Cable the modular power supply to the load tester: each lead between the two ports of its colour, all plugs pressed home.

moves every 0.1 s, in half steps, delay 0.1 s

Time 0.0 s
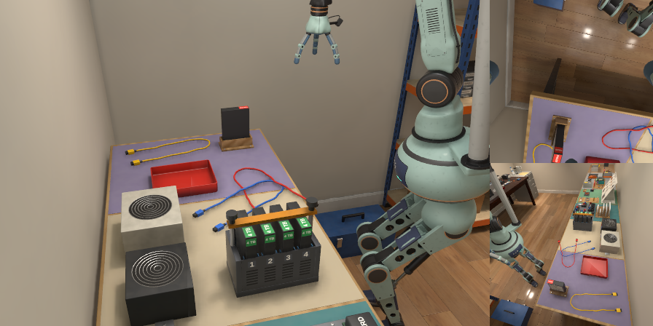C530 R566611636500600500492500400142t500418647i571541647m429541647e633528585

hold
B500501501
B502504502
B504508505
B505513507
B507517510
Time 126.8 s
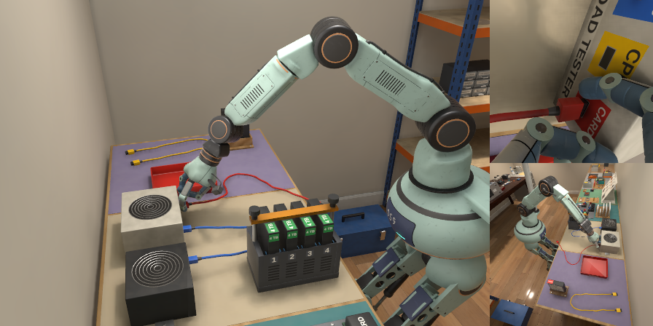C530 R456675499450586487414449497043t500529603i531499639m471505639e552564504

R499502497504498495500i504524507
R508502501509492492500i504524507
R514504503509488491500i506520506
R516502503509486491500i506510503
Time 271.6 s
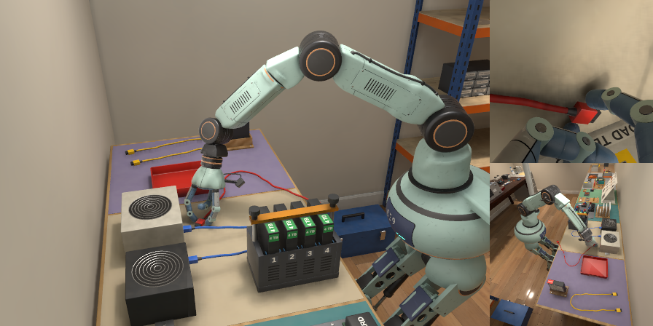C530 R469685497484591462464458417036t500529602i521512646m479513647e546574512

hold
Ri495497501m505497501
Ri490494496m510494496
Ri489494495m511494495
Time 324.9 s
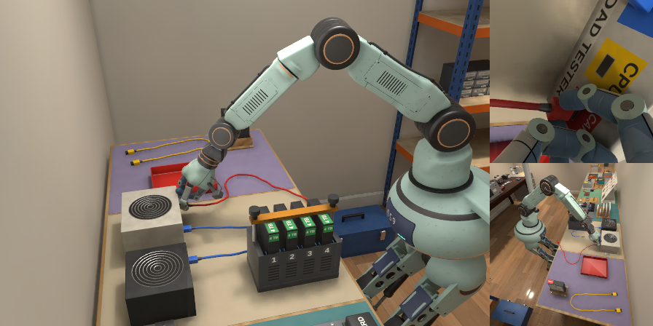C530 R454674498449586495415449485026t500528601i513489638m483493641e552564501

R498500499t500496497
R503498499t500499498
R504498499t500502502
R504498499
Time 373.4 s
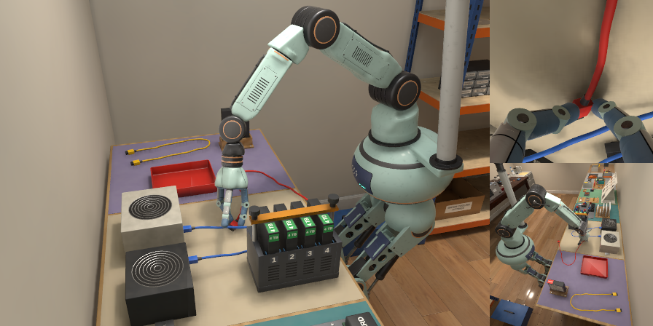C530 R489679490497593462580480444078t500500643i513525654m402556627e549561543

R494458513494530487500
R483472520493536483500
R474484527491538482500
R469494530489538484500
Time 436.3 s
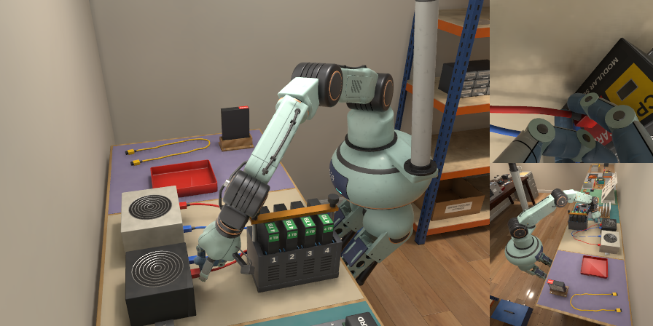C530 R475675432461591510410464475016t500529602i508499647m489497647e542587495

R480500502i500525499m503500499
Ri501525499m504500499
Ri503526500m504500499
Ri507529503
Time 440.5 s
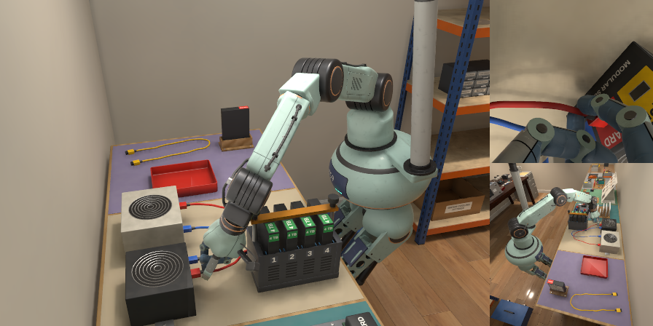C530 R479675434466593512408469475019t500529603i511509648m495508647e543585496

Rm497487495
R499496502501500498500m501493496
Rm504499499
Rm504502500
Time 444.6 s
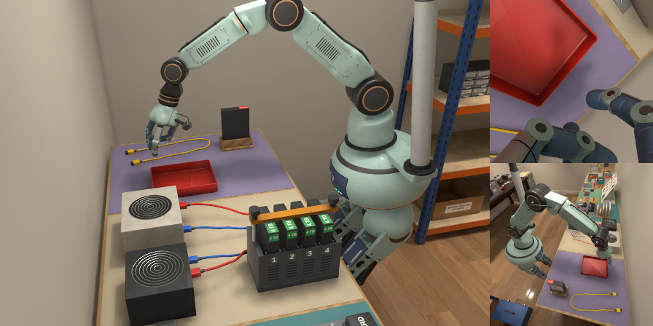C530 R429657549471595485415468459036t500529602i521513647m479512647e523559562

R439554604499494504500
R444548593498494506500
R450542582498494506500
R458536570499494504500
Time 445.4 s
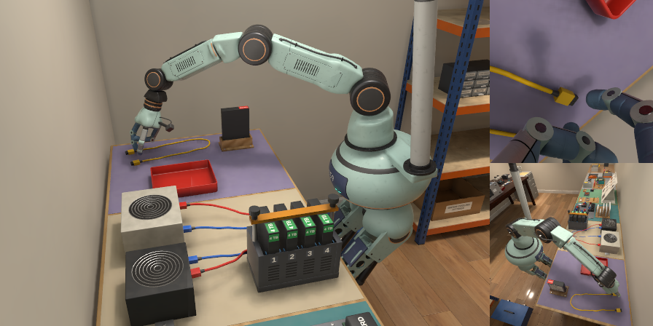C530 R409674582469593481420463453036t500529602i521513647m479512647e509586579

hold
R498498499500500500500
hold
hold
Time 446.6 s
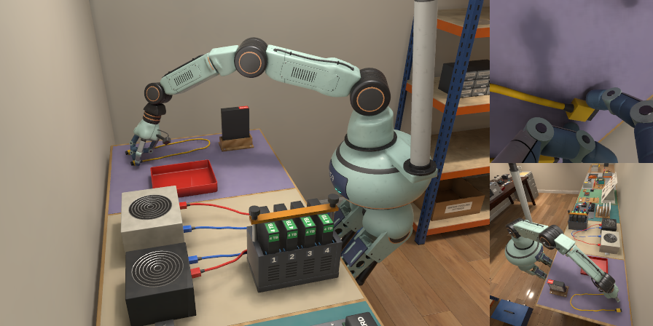C530 R406686583467593484416463460036t500529603i521513647m479512647e506594579

hold
hold
Ri495497501m505498501
Ri490494496m511494495
Ri489494496m500501500
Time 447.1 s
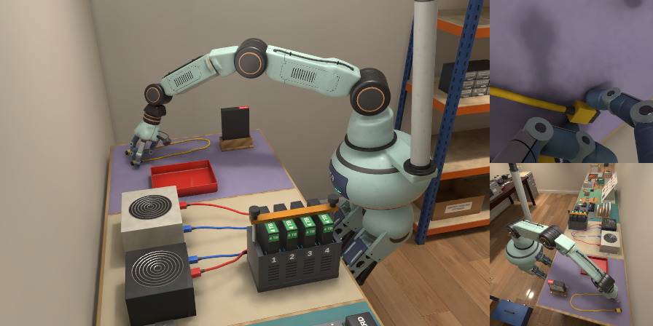C530 R406686583466593484416463460034t500528603i520512647m480512647e506594579

Ri490494495m506496500
Ri489495495m511495495
Ri489495494m511494494
Ri489497494
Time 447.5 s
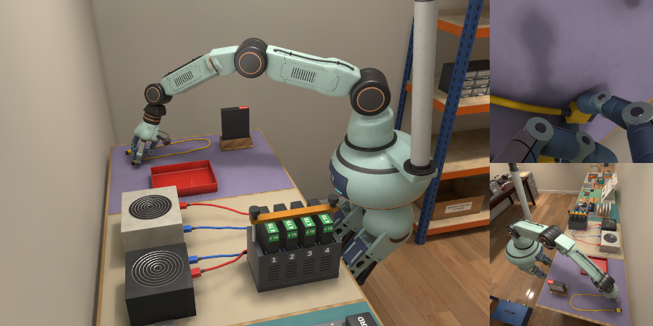C530 R406685583466593484417463460026t500529602i514506644m483508647e506594579

Ri488498494m509498495
hold
Ri489499496
hold
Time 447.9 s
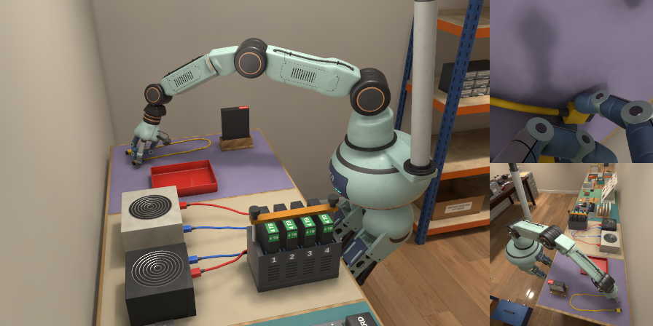C530 R406686583467593484416463460025t500528603i513504643m483507645e506594579

hold
R506480502500498500500
R514456502500494500500
R534438500500486500500
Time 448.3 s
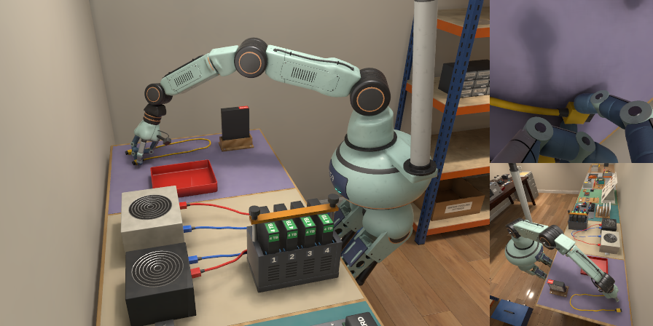C530 R407683583467593483417463458025t500528603i513504644m482507645e507590579

R556434495501478498500
R572438492503474497500
R585444490504470495500
R592458488504468495500
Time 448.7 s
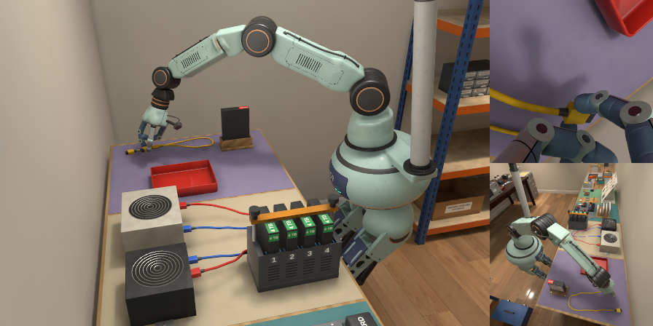C530 R420669582470593479425464445025t500529602i513504644m482507645e516570578

R595468487502466494500
R597478486504462495500
R599484486504460495500
R599490486504458495500
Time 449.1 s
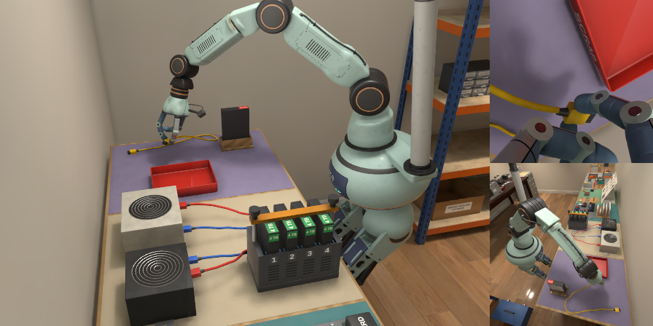C530 R441663579478594475442467426025t500528603i513504644m482507645e527556577

R600494484504458495500
R601496480506458496500
R598498477506458496500
R594504470504456495500
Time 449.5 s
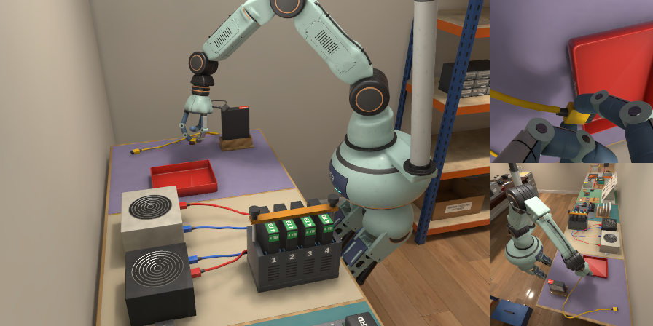C530 R463661575488596473467471410025t500529602i513504644m482507645e537546574

R589510460501456496500
R586516450499454497500
R582520443497452497500
R577522439497452497500
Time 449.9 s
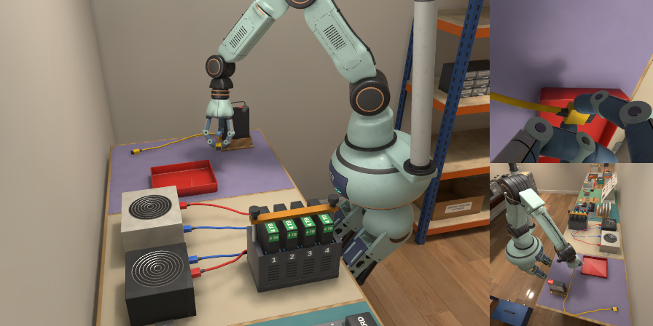C530 R483664566499596471498471404025t500528603i513504643m482507645e543541570

R574522434497452497500
R570522433498456499500
R570524428496458499500
R567524425497466497500
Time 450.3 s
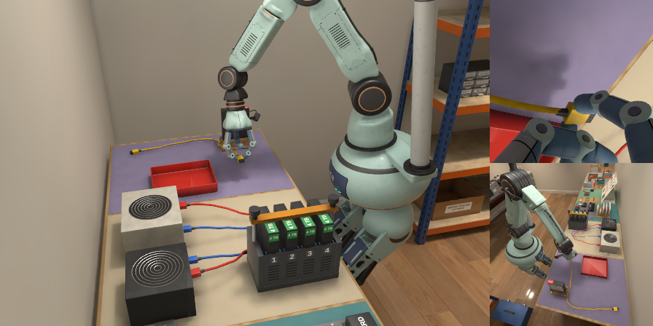C530 R500669552510595471531470410025t500529602i513504643m482507645e545539564

R561522423497474497500
R558522418494478498500
R556524417494480498500
R556524417495480496500
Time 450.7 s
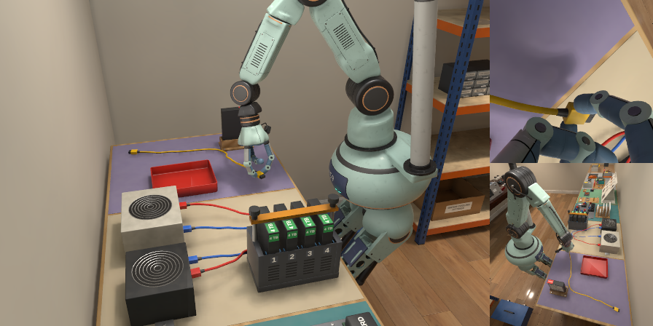C530 R513674534517594471548467419025t500528603i513504643m482507645e545540557

R554522419495480496500
R552522424495482496500
R547524433496486499500
R538524447498492499500
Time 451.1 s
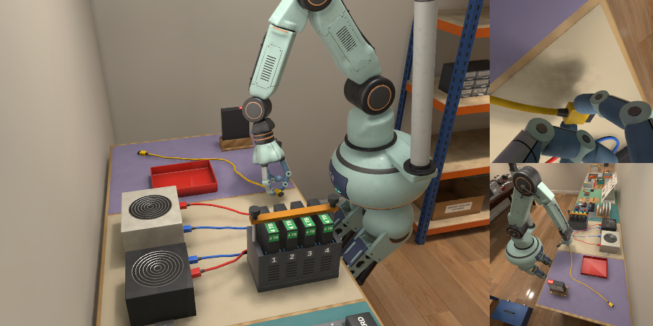C530 R525679518523593472558463427025t500529602i513504643m482507645e544542548

R530524461498496499500
R518522478
R509520492
R503512497
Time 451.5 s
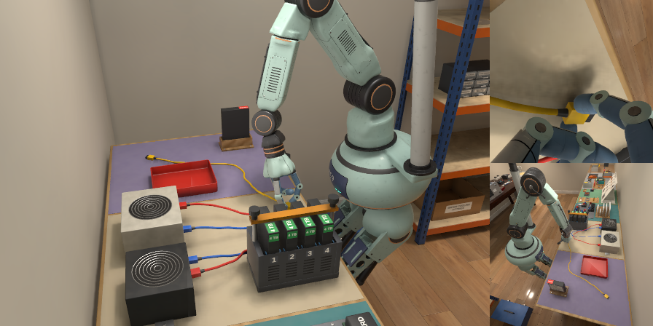C530 R531684510524593472560463429025t500528603i513504643m482507645e541545543

hold
hold
hold
Ri505503499m495503499
hold
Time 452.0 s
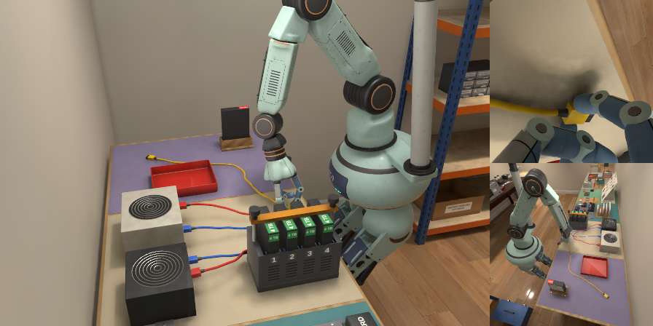C530 R531685510524593471560463429025t500529602i513504643m482507645e541546543

hold
Ri505503499m495503500
Ri507505502m499502502
Ri505505503m501502502
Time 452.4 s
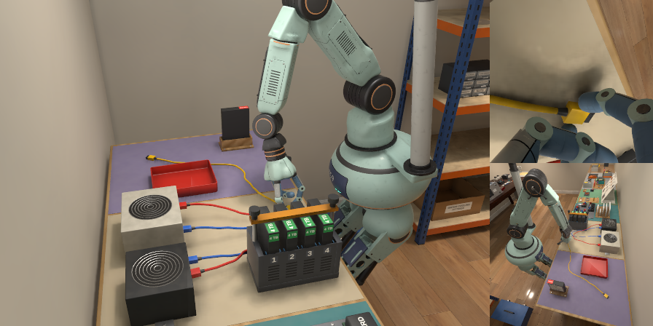C530 R531685510524593471560463429033t500529602i518507642m476510644e541546543

Ri501503503
Ri499502502
Ri499501502m501500501
hold
hold
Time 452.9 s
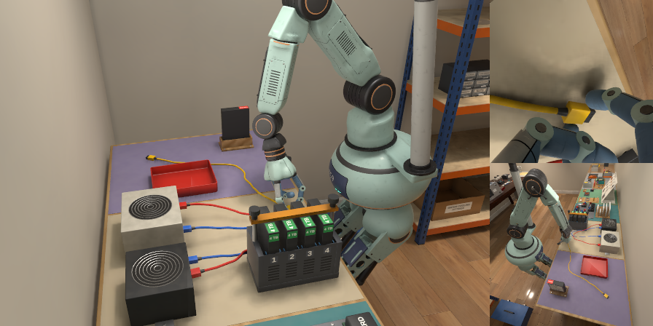C530 R531685510524593471560463429036t500529602i521512647m478512647e541546543

R497474503502506501500
R490446511502516501500
R472432533503532503500
R450430557505546504500
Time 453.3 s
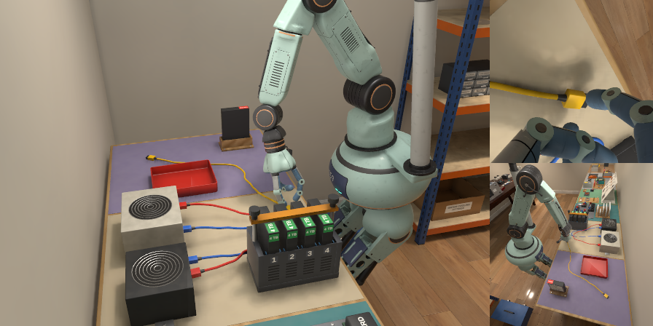C530 R528676513519593470551464421036t500528603i521512647m478512647e549539549

R431436576506558502500
R419448587506564502500
R412464589506566500500
R407476592504566501500
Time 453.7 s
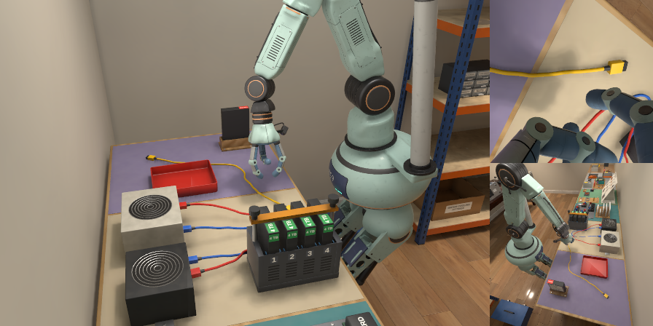C530 R511664531504595468510468406036t500529602i521512647m478512647e557533559

R407486592502566501500
R405492591502566501500
R403496590502566501500
R402498588502566501500
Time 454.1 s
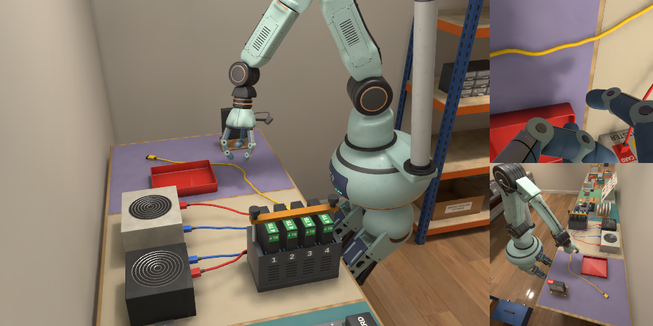C530 R490662551489595471464469412036t500529603i521512647m478512647e552535564

R402498588501566503500
R402498586499566502500
R400500581499566502500
R397506578502566501500
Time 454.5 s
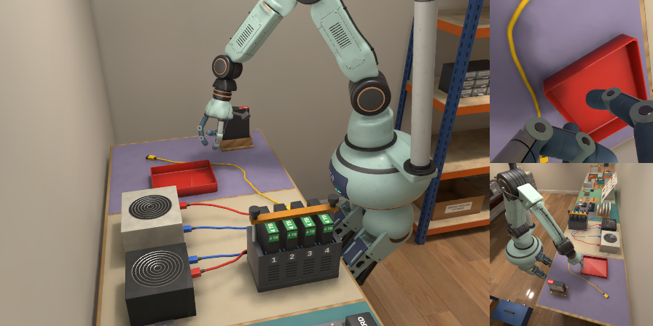C530 R468661570477595480426469440036t500529603i521512647m478512647e543541569

R390514571501566503500
R388522560501562504500
R393528549500556506500
R403530538500550506500
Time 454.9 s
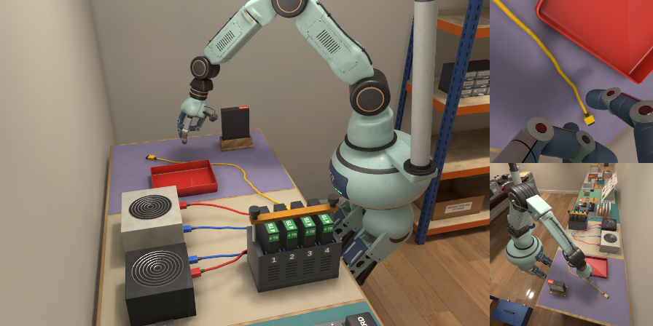C530 R445665584469595493407468479036t500529602i521512647m478512647e530552573

R417528530501542504500
R429526523501536504500
R444520517501528504500
R460514512499520502500
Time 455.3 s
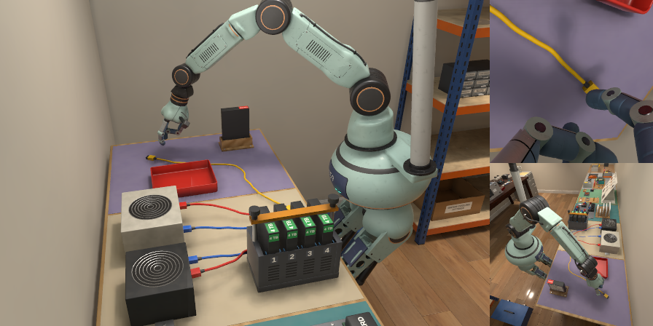C530 R429670590466594502406466506036t500528603i521512647m478512647e521563575

R479508506499510502500
hold
hold
hold
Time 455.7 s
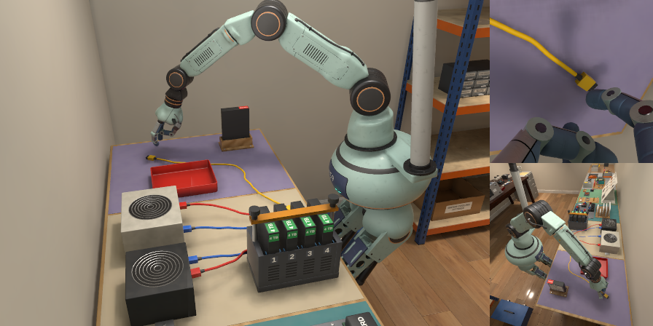C530 R426670591466594503407466510036t500529602i521512647m478512647e519565575

R482524492501512503500
R465546486501526504500
R465556486501528504500
R472556489501524504500
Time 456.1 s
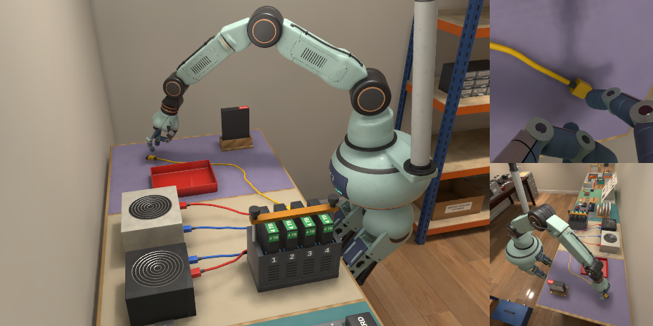C530 R421679589465593509410464523036t500528603i521512647m478512647e514572573

R487546496501516503500
R497532497
R498514499
R500506500
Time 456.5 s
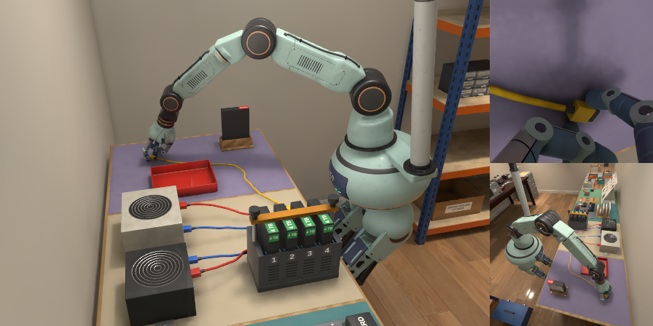C530 R419686589465593512412463530036t500529602i521512647m478512647e511578572

hold
Rm501501500
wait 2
R499500502
hold
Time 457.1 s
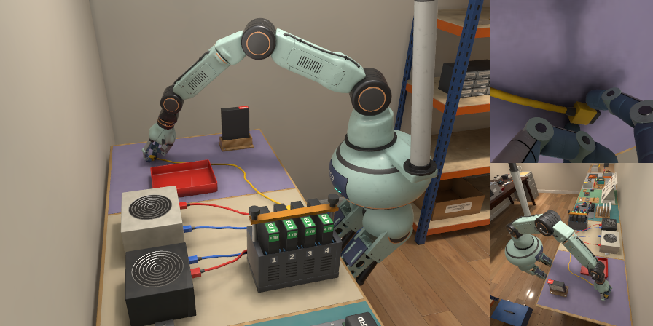C530 R419686589465593512412463529036t500529602i521513647m479513647e511578572

hold
hold
hold
R500498500m499500500
hold
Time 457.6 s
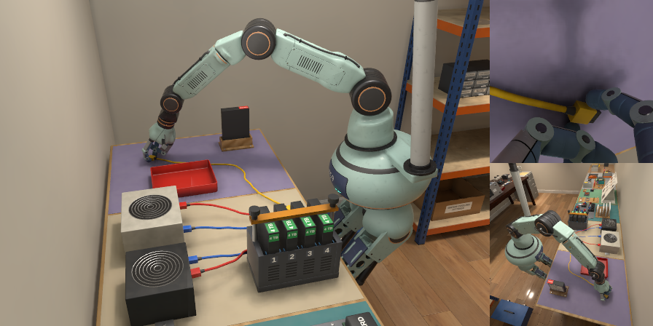C530 R419686589465593512412463530036t500528603i521512647m479513647e511578572

hold
hold
hold
R500502500
hold
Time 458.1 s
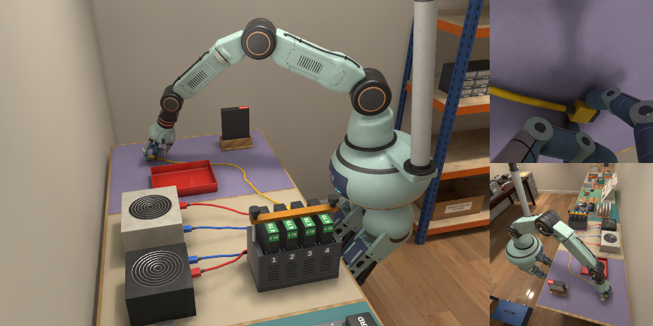C530 R419686589465593512412463530036t500528603i521512647m478513647e511578572

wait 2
Ri495497501m505497501
Ri489494495m511494495
Ri489494495m511494495
Ri492495496m510494495
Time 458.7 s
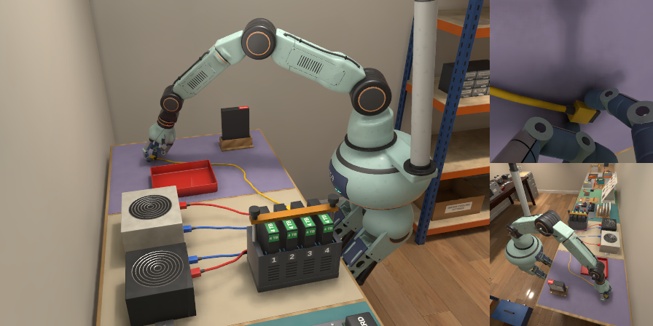C530 R419686589465593512412463529028t500529602i516509646m484509646e511578572

Ri494497498m511495495
Rm511496495
Ri493498498m510498495
Ri492498497
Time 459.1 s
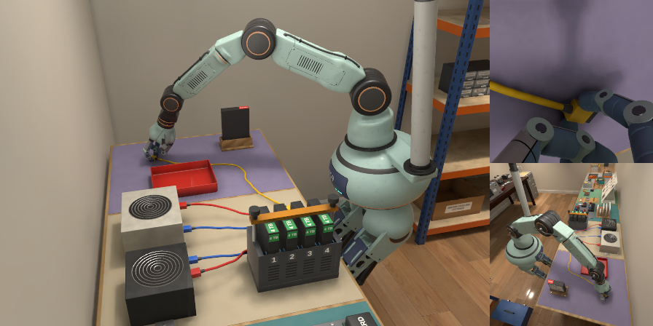C530 R419686589465593512412463530025t500529602i517507645m486505644e511578572

Rm508500496
hold
hold
hold
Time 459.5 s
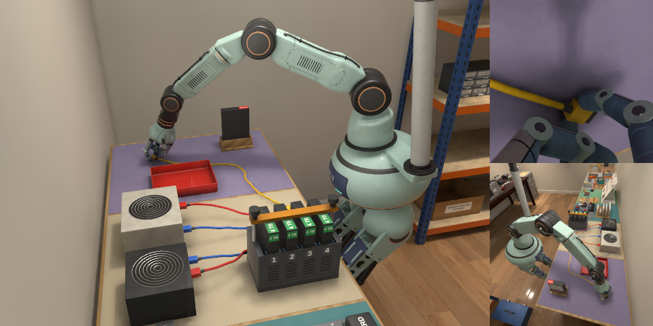C530 R419686589465593512412463530025t500529603i517507645m486506643e511578572

R505480497500496500500
R515456494500492500500
R530434491500486500500
R546428488500478500500
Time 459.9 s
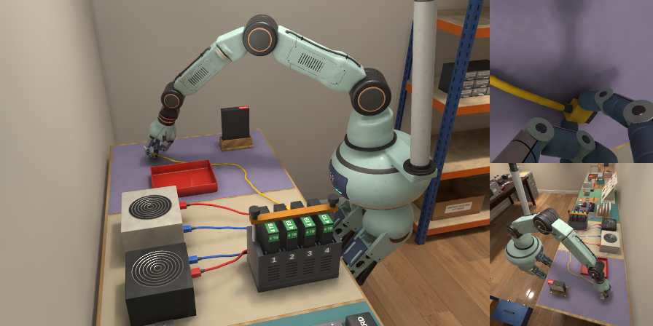C530 R421680588464593510411463526025t500529602i517507645m486506643e516570572

R560428484500470500500
R566436479501464498500
R568444472501460498500
R570452466501458498500
